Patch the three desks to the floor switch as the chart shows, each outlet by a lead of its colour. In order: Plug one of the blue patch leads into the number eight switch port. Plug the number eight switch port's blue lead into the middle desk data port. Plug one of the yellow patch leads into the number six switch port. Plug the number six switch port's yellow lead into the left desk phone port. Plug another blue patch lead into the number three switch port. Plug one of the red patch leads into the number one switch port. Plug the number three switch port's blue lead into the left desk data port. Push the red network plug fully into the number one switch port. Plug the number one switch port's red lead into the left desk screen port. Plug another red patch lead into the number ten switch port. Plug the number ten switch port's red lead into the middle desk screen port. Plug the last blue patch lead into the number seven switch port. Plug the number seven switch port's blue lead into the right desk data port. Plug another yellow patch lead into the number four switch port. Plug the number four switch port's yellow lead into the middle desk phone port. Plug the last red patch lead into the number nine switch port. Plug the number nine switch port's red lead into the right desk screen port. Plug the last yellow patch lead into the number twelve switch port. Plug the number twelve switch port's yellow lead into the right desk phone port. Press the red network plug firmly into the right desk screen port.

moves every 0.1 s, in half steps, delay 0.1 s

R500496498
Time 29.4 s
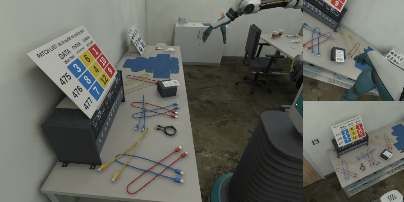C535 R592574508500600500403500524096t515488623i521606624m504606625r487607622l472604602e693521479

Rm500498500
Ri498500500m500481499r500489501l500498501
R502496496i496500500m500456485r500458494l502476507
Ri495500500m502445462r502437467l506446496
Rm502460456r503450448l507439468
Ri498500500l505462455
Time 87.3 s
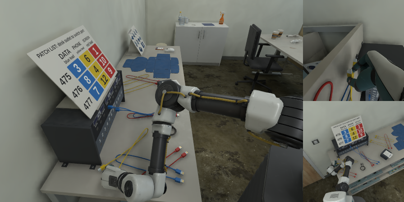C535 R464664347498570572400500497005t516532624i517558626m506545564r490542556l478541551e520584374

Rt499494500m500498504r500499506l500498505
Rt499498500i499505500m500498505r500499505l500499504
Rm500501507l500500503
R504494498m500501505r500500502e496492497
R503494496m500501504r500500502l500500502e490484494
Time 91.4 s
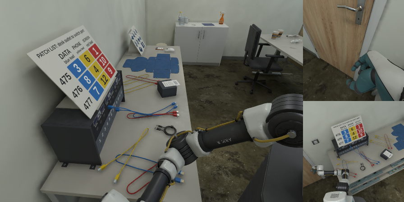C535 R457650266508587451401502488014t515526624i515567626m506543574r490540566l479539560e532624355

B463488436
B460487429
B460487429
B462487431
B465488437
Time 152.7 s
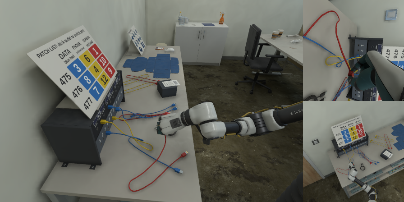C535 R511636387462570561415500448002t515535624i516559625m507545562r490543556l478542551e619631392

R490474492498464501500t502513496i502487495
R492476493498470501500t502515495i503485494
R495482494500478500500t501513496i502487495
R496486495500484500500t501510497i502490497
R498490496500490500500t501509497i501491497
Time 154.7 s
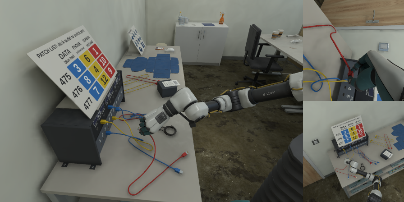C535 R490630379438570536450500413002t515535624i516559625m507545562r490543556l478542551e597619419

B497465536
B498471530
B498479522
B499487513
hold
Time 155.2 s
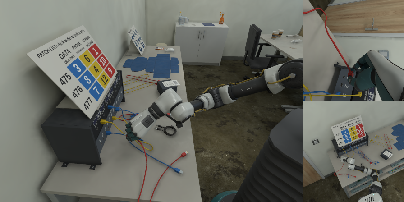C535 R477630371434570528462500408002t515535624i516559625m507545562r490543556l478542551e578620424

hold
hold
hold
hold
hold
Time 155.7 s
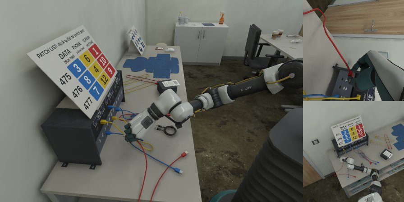C535 R477630370433569527462500407002t515535624i516559625m507545562r490543556l478542551e577619424

hold
hold
hold
R492506501500492500500
R480518505500484500500
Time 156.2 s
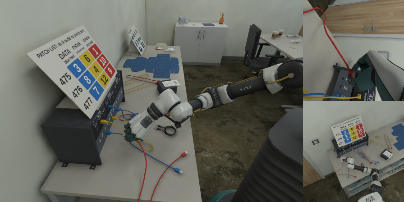C535 R477630370434570527462500407002t515535624i516559625m507545562r490543556l478542551e577619425

R469532510500476500500
R465538513500472500500
R464540515500472500500t501510497i502489496
R464538515500476500500t500509498i501490497
R461536513500480500500
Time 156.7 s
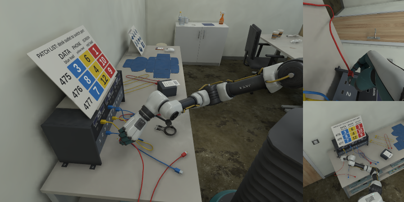C535 R469639373430570514481500402002t515535624i516559625m507545562r490543556l478542551e575616426

R457534512500484502500
R457528508t501509497
R458522505
R470512502500500500500t502510497i502489496
R482506498t501509497i501490496
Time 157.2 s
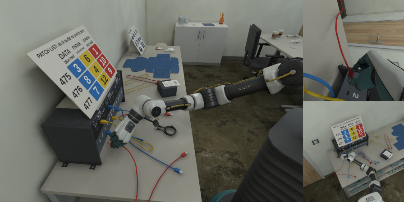C535 R457648375428570506492500400002t515535624i516559625m507545562r490543556l478542551e569616417

R494500499
Ri502491497
hold
hold
R502496500
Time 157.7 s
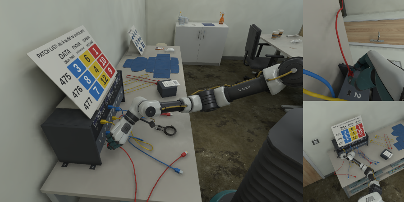C535 R454649375428570506492500400002t515535624i516559625m507545562r490543556l478542551e567616413

hold
hold
R496494502494498501500
R491492505490496501500
R488492504486496500500
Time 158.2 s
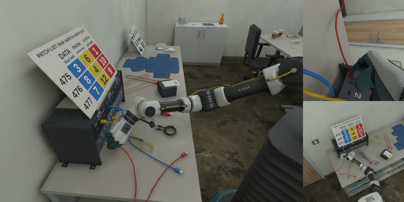C535 R454649375428570504493499400002t515535624i517559625m507545562r490543556l478542551e567615413

R492494501486496500500
R496496499
R496496497
R498498496
R498496498
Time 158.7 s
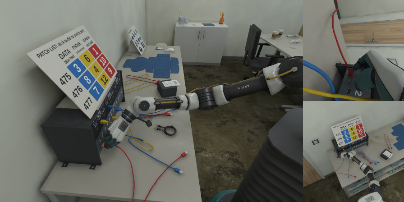C535 R451649376428570497495491401002t515535624i517559625m507545562r490543556l478542551e564613411

R500496500
R500494502
Rt502511497i501488496
Rt502514496i502486495
Rt502516495i502484494
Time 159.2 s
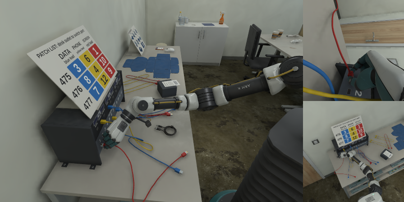C535 R450649375428570497495491401002t515535624i516559625m507545562r490543556l478542551e563612410

Rt502519493i503482492
Rt502521492i503480491
R496496501500498502500t504530486i505471485m500500501
R490496501t505532484i506469484
R482496504500496502500t504533483i506469483
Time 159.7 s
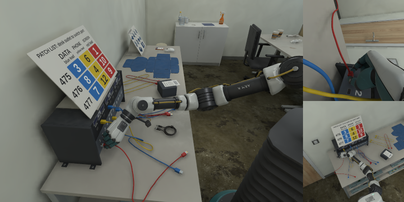C535 R450649376428570496496491401001t515535624i517558624m507545562r490543556l478542551e563612410

R476498505500496502500
R471500506
R470502504500498500500
R478500503
R482500502
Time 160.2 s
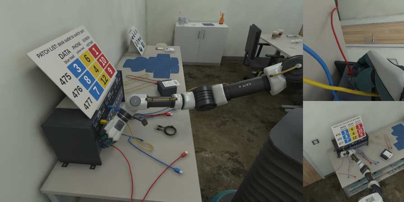C535 R446649376429570493499490401000t518537623i516559625m507545563r490543556l478542551e557606403

hold
R482498502
R484498502
R490498501501504504500
R494498499
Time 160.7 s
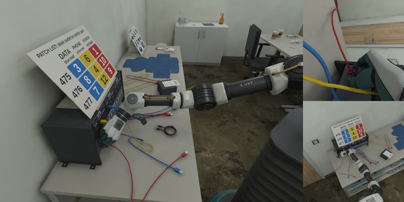C535 R446649376429570493500490400000t519538623i516559625m507545563r490543556l478542551e555603401

R494498499500504502500
hold
hold
R498496498t501524490i504475489
R502496498500500500500t500508497i501491497
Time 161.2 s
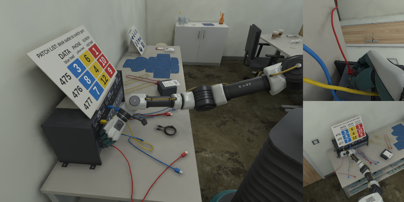C535 R446649376429570494499490400000t518537623i516559625m507545563r490543556l478542551e557606404

R504496498t500499500i500501500
R504494499t500497500i499503500
R508492499t500496500i500505500
R516488498t498492501i499506500m500498503r500498503l500500503
R526482501m500500506r500497504l500499503
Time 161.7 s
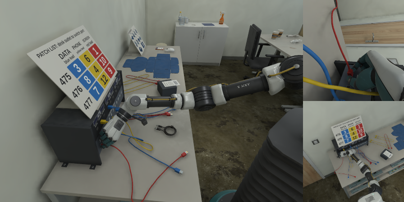C535 R446649376429570494499490400005t518534623i516563625m507545563r490543556l478542551e559608406

R537476505t497495501i499501500m499500507r500498506l501498506
R553466505m500500503l500499503
R566460499500500498500i500499500m500500502r500500502l500500503
R575458490494500489500m500500502r500500502l500500502
R575462484491502477500r500500502
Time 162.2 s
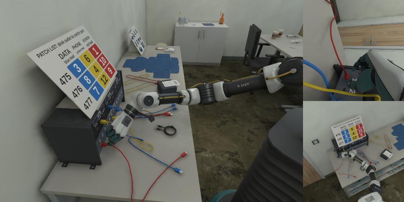C535 R457643377429570494499490400014t515527624i515567625m507544569r490540562l478540557e567611421

R568472481490506467500m500500502r500500502
R558480480489508463500m500500502r500500502l501500501
R552488483489508463500m500500502
R547492486491506463500
R545496486491506463500m500500502l500499501
